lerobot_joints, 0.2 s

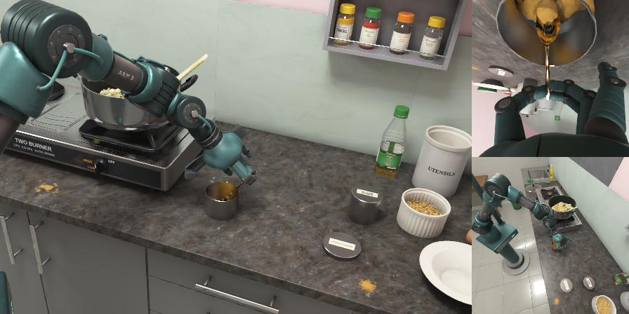R joints -26 38 96 25 12 -72, 722 189 87, 63 -15 -76, 12 99 -10, 1, tips 0 -14 129, 35 82 143, 12 5 131, -12 6 131, -35 82 143. Camera 235 -663 749, 39 75 -53, 90 -43 6
{"j1.pos": -26.0, "j2.pos": 37.9, "j3.pos": 96.1, "j4.pos": 25.0, "j5.pos": 11.6, "j6.pos": -72.0, "grip.pos": 1, "thumb_x.pos": 0.0, "thumb_y.pos": -13.7, "thumb_z.pos": 128.6, "index_x.pos": 34.5, "index_y.pos": 82.0, "index_z.pos": 143.4, "middle_x.pos": 11.5, "middle_y.pos": 5.4, "middle_z.pos": 130.5, "ring_x.pos": -11.5, "ring_y.pos": 5.6, "ring_z.pos": 130.8, "little_x.pos": -34.5, "little_y.pos": 82.3, "little_z.pos": 142.8}

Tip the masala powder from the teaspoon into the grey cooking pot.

{"j1.pos": -25.5, "j2.pos": 37.7, "j3.pos": 96.3, "j4.pos": 23.4, "j5.pos": 14.6, "j6.pos": -72.2, "grip.pos": 0, "thumb_x.pos": 0.0, "thumb_y.pos": -8.8, "thumb_z.pos": 124.9, "index_x.pos": 34.5, "index_y.pos": 82.5, "index_z.pos": 142.9, "middle_x.pos": 11.5, "middle_y.pos": 2.7, "middle_z.pos": 129.5, "ring_x.pos": -11.5, "ring_y.pos": 4.1, "ring_z.pos": 130.7, "little_x.pos": -34.5, "little_y.pos": 83.0, "little_z.pos": 142.9}
